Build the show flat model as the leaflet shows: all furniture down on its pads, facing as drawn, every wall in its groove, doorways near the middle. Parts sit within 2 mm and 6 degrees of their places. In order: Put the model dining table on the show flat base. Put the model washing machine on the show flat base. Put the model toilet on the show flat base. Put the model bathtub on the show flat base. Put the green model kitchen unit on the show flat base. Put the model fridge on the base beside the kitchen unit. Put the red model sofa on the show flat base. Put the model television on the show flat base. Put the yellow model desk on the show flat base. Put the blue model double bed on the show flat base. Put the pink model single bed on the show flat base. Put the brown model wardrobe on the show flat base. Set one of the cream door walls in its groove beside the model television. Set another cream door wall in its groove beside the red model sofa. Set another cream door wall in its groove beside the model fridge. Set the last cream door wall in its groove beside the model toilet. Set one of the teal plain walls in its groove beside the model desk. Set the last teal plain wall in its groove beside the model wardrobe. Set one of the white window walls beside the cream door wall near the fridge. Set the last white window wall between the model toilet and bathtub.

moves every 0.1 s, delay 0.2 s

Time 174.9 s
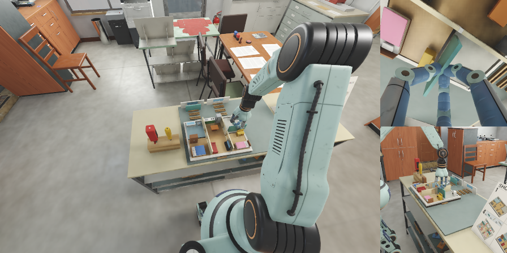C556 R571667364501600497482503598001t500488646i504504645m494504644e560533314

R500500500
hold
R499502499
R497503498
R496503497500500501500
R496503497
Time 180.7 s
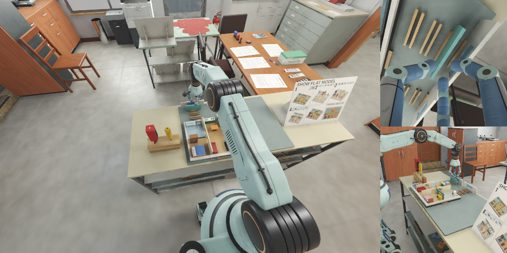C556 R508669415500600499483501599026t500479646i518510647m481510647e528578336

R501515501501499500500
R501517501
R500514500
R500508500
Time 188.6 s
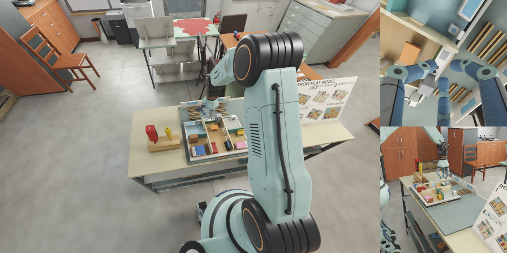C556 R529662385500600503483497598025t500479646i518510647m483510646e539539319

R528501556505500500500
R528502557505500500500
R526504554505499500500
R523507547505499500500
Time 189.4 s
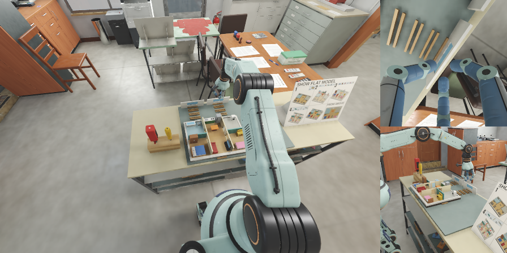C556 R551665429499599514482486597025t500479646i518510647m483510646e551576338

hold
hold
hold
R499509501501501499500
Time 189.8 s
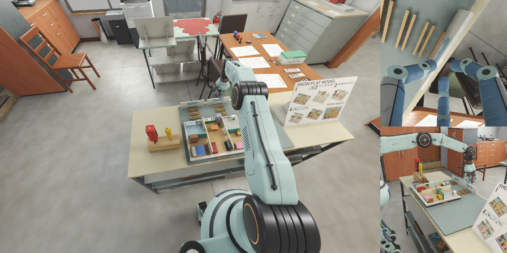C556 R553668432499599515482485597025t500479646i518510647m483510646e552583339

R499516501
R499519501
R500515501
R501509500
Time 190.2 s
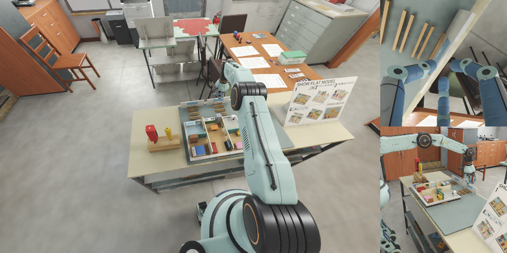C556 R552672433500599516483484597025t500479646i518510647m483510646e551584339

hold
R500500500
hold
Rt500505500i495498500m504498500
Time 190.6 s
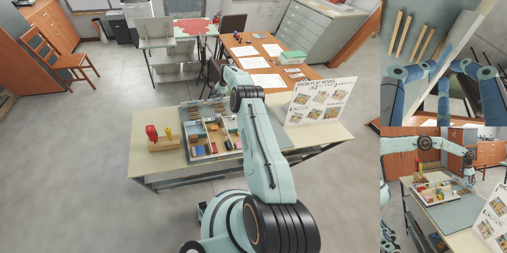C556 R553676433500599516483484597025t500479646i518510647m483510646e551587340

hold
Ri495497500m504498500
Rt500505500i495497500m504498500
Ri495497500m504498500
Rt500505500i495497500m504497500
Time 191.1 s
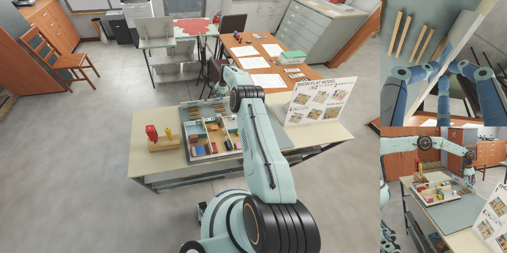C556 R552676433500599516483484597016t500484646i513508647m486508646e551587340

Rt500499500i495497499m504497500
Rt500499500i494496499m504497500
Ri494496499m505497499
Rm505497499
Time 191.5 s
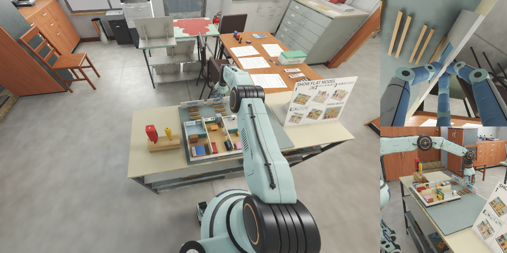C556 R552676433500599516483484597009t500487647i510506648m489507647e551587340

Rt500502499i498498499m502499499
Rt500510495i489493492m511493493
Rt500518491i480487484m520488485
Rt500522487i474484478m526485479
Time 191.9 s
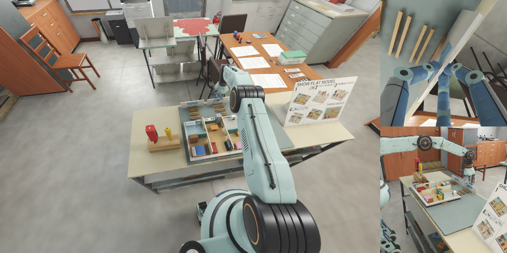C556 R552676433500599516483484597005t500485647i506504648m492505647e551587340

R500498500
R500493500t500521488
R500486498m524486480
R501481491499500500500
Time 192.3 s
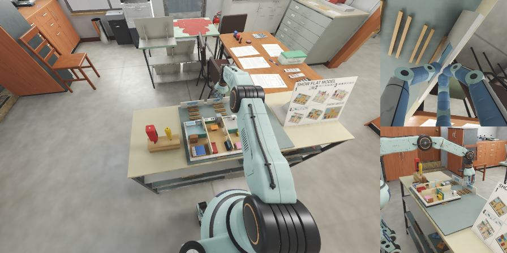C556 R552676433500599516483484597001t500487646i504503646m494503646e551587340

R502478482498500499500
R504481468496500499500
R505487456494500499500
R507493448494501499500
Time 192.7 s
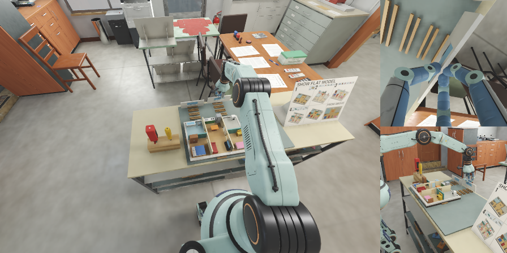C556 R553668429501599515483485597001t500487646i504503646m494503646e551575337

R506498447494501499500
R505501452494500499500
R504503462494500499500
R503505474
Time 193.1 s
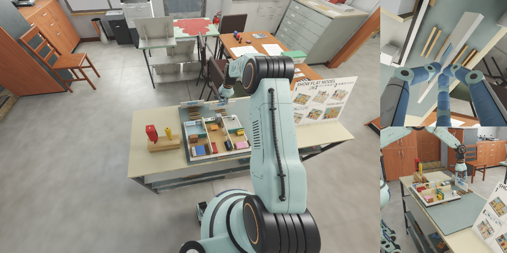C556 R555665411502600509483492598001t500487646i504503646m494503646e552554330

R502505485497500500500
R501503494
hold
hold
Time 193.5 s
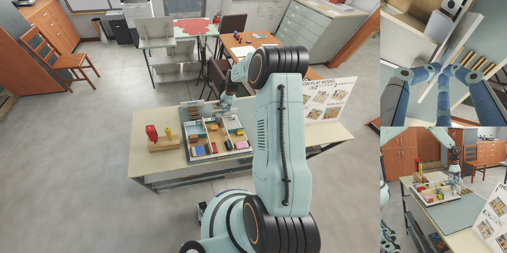C556 R557666395503600503483498599001t500487646i504503646m494503646e552548326

R500500500
hold
R500502498501500502500
R501503496502499503500
R501504495503499504500
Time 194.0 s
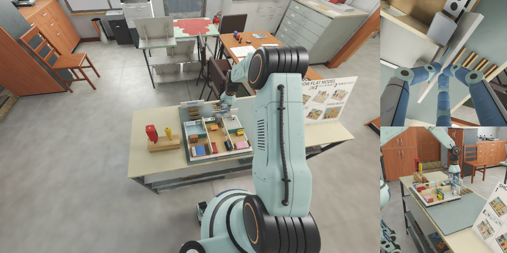C556 R557667395503600502483499599001t500487646i504503646m494503646e552548326

R501504497503499504500
R500504498
R500505500
R500506500
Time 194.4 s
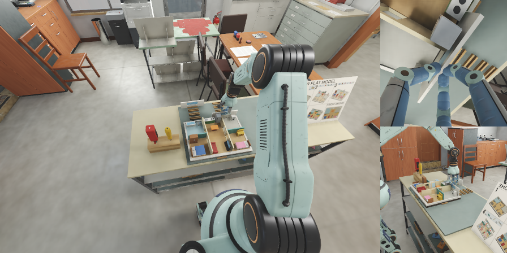C556 R557668393498600505482494598001t500487646i504503646m494503646e554546325

R502505500
R501504500500500499500
R499504500500500498500
R498505500500500498500
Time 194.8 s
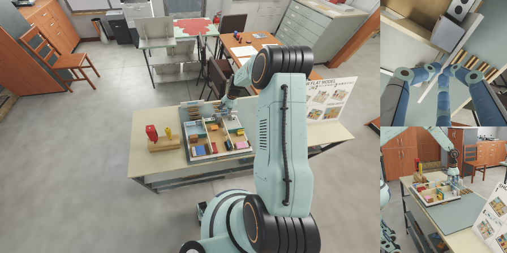C556 R558670393497600506482494598001t500487646i504503646m494503646e555548326

R498505500500500498500
R499504500501500498500
hold
hold
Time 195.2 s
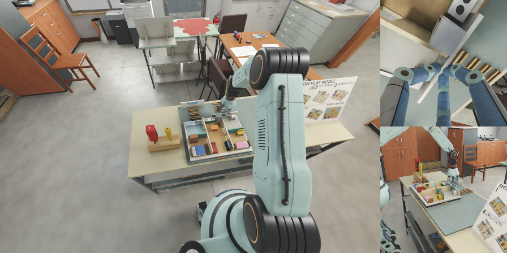C556 R557673393500600506481495598001t500487646i504503646m494503646e553549327

R500502500
hold
R500500500
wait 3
Rt500515492i482489486m518490487
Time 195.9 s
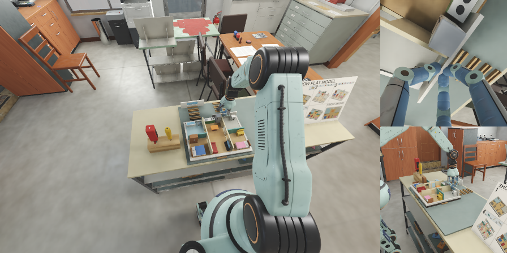C556 R557672393501600506482494598001t500487646i504503646m494504646e553548326

R500502500t500504498i494497497m506497497
Rt500499500i502501500m498501500
Rt500497500i504501500m496501500
R500502500t500495500i506503500m494503500
Rt500490500i513506500m490505500
Rt500490500i512506500
Rt500497500i508504500
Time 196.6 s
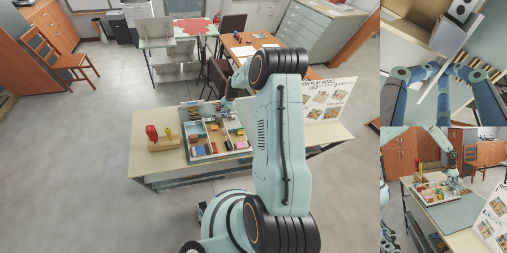C556 R557673393501600506482494598011t500483646i509506646m489506646e553549327

Rt500502500
hold
hold
hold
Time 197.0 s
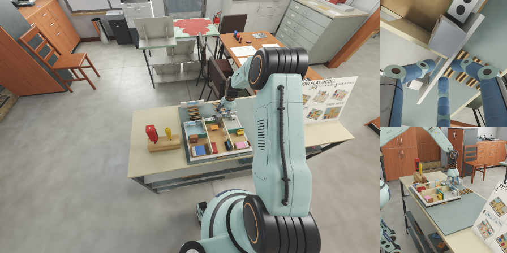C556 R557673393501600506482494598026t500478646i518511646m482510646e553549327

R500498500
R500491500
R497484501
R487480507
R474481515
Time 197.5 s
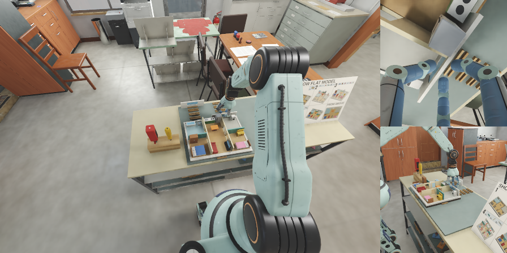C556 R557671393501600506482494598026t500479646i518511646m482510646e553548326

R459486524500500501500
R448494530501500502500
R442497534
R442499533501500501500
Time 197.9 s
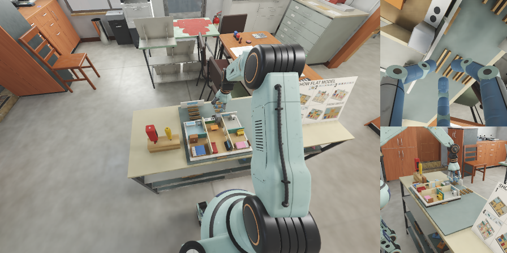C556 R546664399500600507482494598026t500479646i518511646m482510646e548547326

R441501534502500502500
R443503533
R452506528
R462509522502501501500
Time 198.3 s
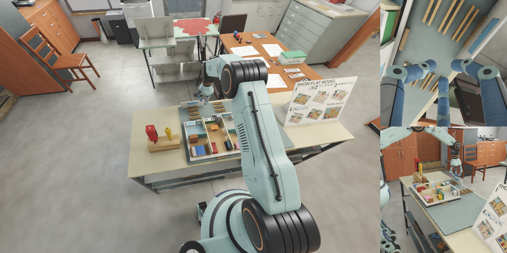C556 R521663414499600508482492598026t500479646i518511646m482510646e535562332

R477513513
R492514506501500501500
R498508502
R500503501
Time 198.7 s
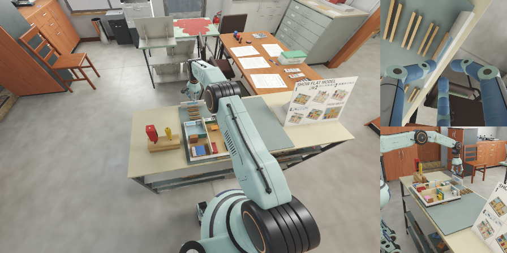C556 R504667423498600509483491598026t500479646i518511646m482510646e527582336

hold
hold
R500507501
R500514502
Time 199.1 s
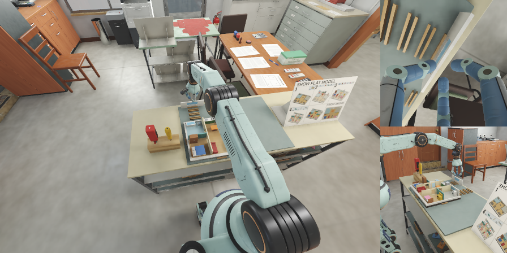C556 R504669424498600509483490598026t500479646i518511646m482510646e527585336

R500516501
R500513500
R500508500
hold
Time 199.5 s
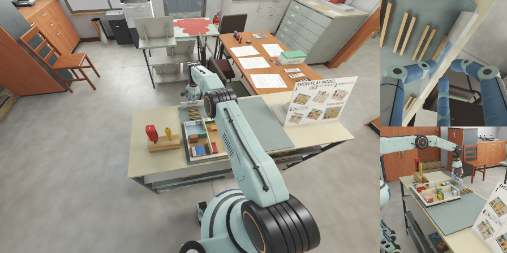C556 R504673424497600509483490598026t500479646i518511646m482510646e527589337

hold
hold
Rt500504500i496498500m504498500
hold
Rt500504500i496498500
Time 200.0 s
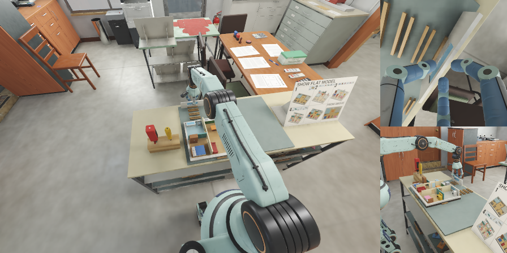C556 R504676424497600509483490598026t500479646i518511646m482510646e527591337

Rt500504500i496497500m504498500
Rt500504500i496497500m504498500
Rt500504500i496497500m504498500
Rt500504500i495498500m504498500
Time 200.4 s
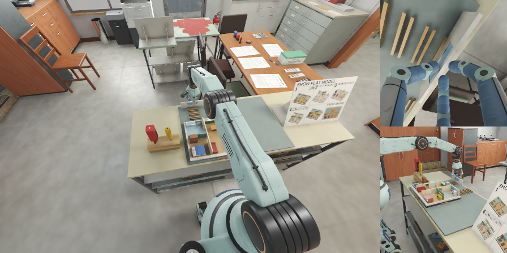C556 R504676424497600510483490598017t500483646i514508647m486508646e527591337

Rt500499500i495497500m504498500
Rt500499500i495497500m500499500
Ri495496500m499500500
Rt500502499i498498498m502499499
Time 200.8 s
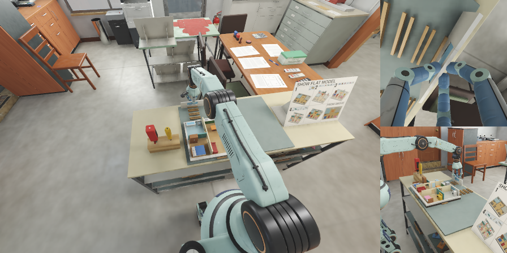C556 R504676424497600510483490598009t500486647i510506647m490506647e527591337

Rt500510496i489493493m512493494
Rt500517491i481488484m521488486
Rt500521488i476485480m524485481
R500495500
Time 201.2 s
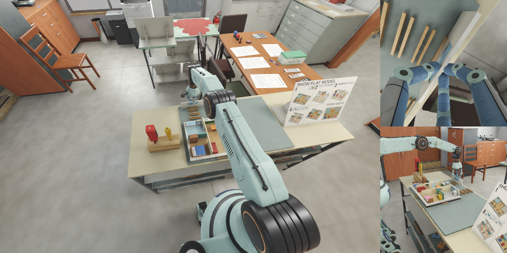C556 R504676424497600509483490598005t500486646i506504646m492505646e527591337

R500487498m523486482
R502480490
R504477478499500500500
R508480462497500500500m522487482
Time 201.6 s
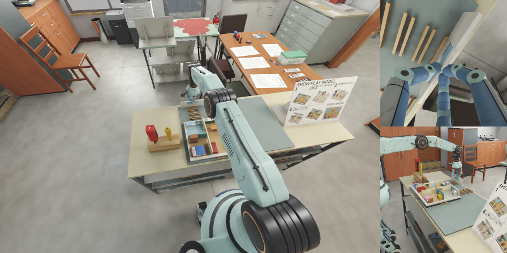C556 R504673424497600510483490598001t500487646i505504645m494504645e527588337

R512488445495500499500
R513495438494500499500
R512500440494500499500
R510503453495500499500
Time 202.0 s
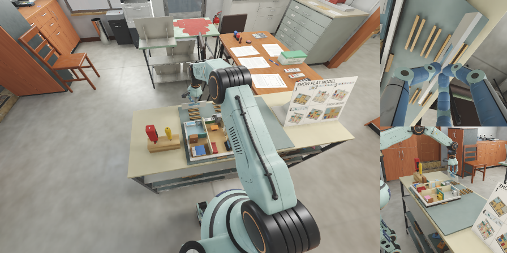C556 R507665408498600507483493598001t500487646i505503645m495504645e529561330

R506506471
R503506485
hold
R500500499498500500500
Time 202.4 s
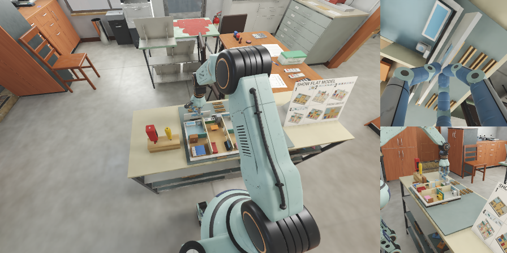C556 R511666388499600501482498598001t500487646i505503645m495504645e530547323

R500500500
hold
R501501499500500499500
R502502498500500498500
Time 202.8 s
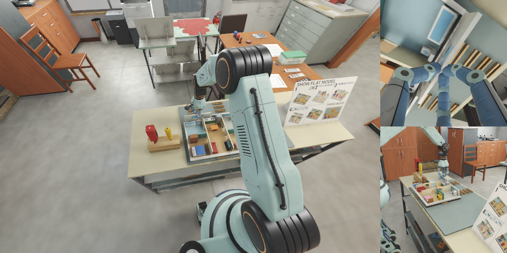C556 R511667386499600500483500598001t500487646i505503645m495504645e530547323

R502503497499500497500
R503503497499500497500
R502504499499500498500
R500505499
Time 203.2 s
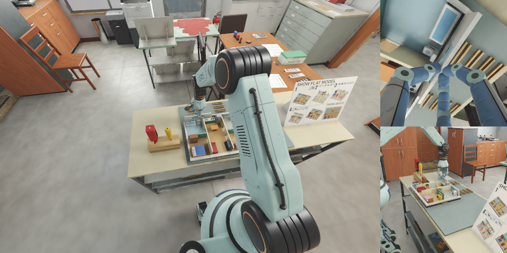C556 R512668386501600499483501598001t500487646i505503645m495504645e530547323

R499506499
R498505500
R499505500500500501500
R500504500500500502500
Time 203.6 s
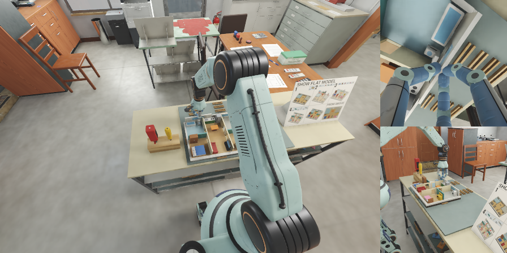C556 R512670385503600498483503598001t500487646i505503645m495504645e529548324

R502504501500500502500
R502505501500500502500
R502505500500500502500t500520488
hold
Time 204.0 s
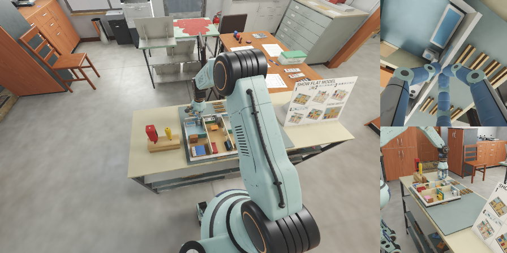C556 R512672385501600498483502598001t500487646i505503645m495504645e529550324

hold
R500502500
hold
R500500500
hold
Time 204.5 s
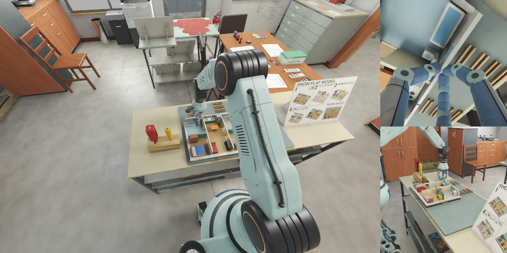C556 R513672385499600498483502598001t500487646i505503645m495504645e530550325

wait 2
Rt500515492i482489487m517490488
R500501500t500505497i493496496m506496496
R500502500t500499500i501500500m499500500
Rt500497500i504502500m497502500
Rt500496500i505502500m495502500
Rt500483500i519510500m483509501
Rt500470500i529516501m473515502
Rt500464500i535520501m466519501
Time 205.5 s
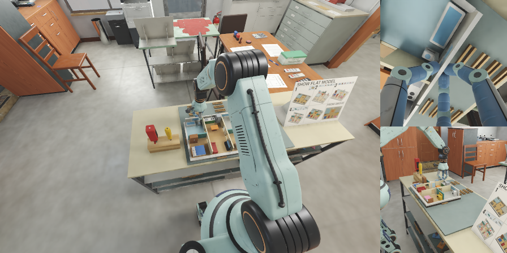C556 R513673385499600498483502598008t500484646i508505646m492505645e530550325

Rt500475500i527516500m473516500
Rt500488500
hold
Rm497502500
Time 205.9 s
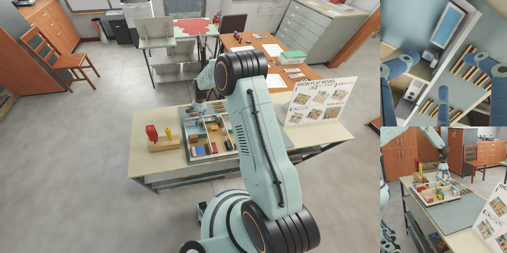C556 R513673385499600498483502598080t500448647i541524647m460523647e530550325

hold
hold
hold
hold
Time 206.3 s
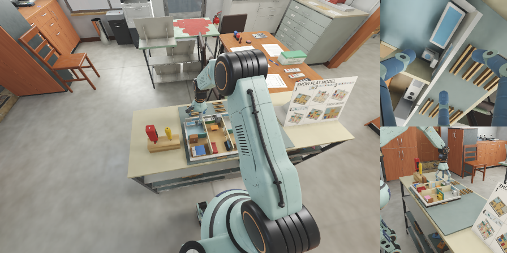C556 R513673385499600498483502598093t500445647i547528646m453527646e530550325

R500499500
R500494500
R500487499
R500478499
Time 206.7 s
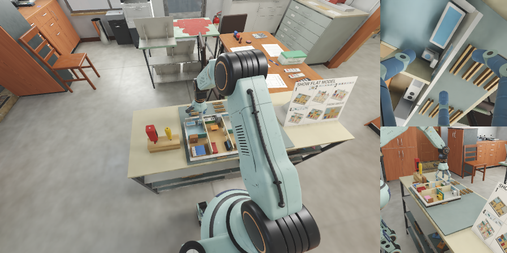C556 R513673385499600498483502598094t500445647i547528646m453527647e530550325

R501470497
R502465488
R504463477
R506465464
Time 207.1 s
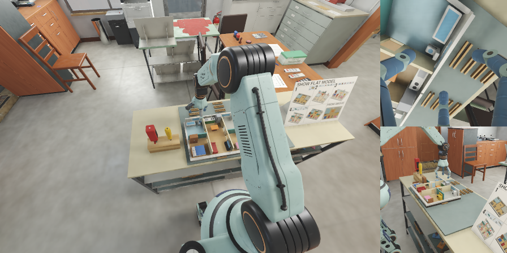C556 R513664385499600498483502598094t500445647i547528646m453527647e531544321

R508469456
R508473454500500499500
R508477457
R506485468
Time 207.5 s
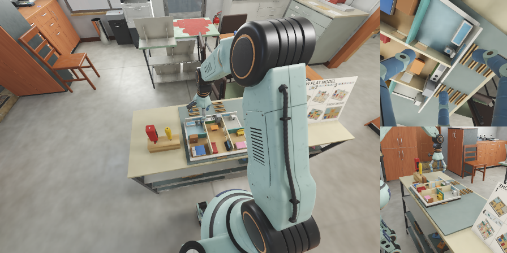C556 R515649371499600499482501598094t500445647i547528646m453527647e534528308

R504491480
R502496490
R500498497500500500500
hold
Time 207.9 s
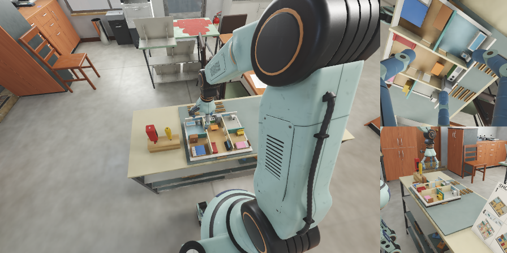C556 R518641357500600499482500598094t500445647i547528646m453527647e537518296

hold
hold
hold
hold
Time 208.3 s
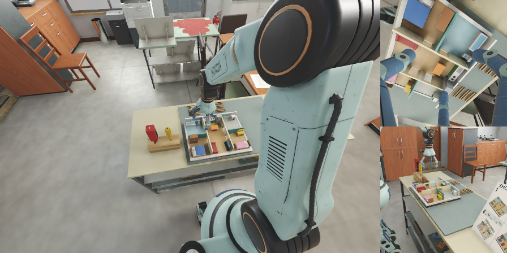C556 R518640356500600499482500598094t500445647i547528646m453527647e537518295

hold
hold
hold
hold
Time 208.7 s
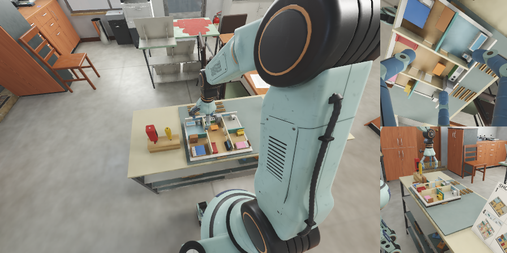C556 R518640356500600499482501598094t500445647i547528646m453527647e537518295

hold
hold
hold
hold
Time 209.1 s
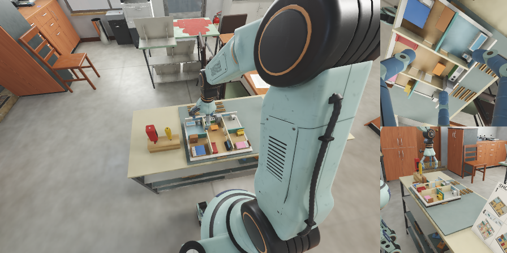C556 R518640356500600499482501598094t500445647i547528646m453527647e537518295

done
